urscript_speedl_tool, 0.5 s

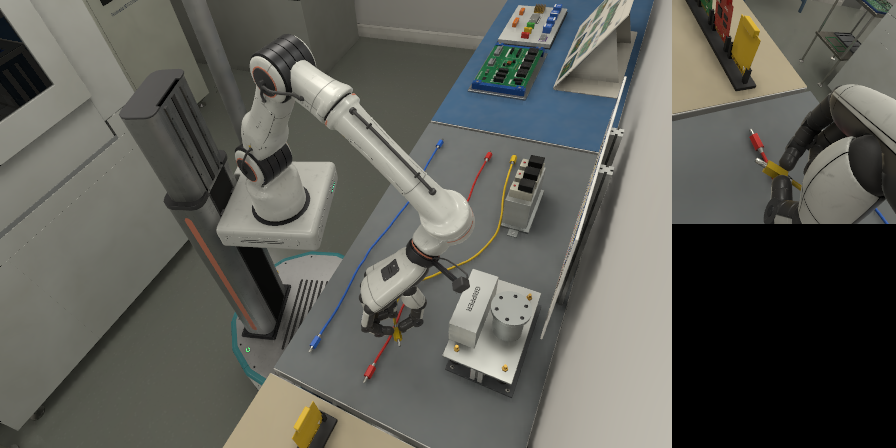R -20 895 472, 5 99 -15, -99 3 -15, 0, tips 25 51 155, 26 80 157, 9 63 94, -14 60 84, -31 58 76. Base. Camera 977, -12 74 66, 99 16 0

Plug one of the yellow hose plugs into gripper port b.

speedl(in_tool([-0.113, -0.040, -0.047, 0.15, 0.06, -0.94]), a=5)
rq_move(254)
set_thumb([0.000, 0.004, -0.002])
set_index([0.002, -0.006, -0.003])
set_middle([0.000, 0.002, -0.008])
set_ring([-0.001, 0.003, -0.007])
set_little([-0.001, 0.002, -0.004])
set_base([0.000, 0.000, 0.000])
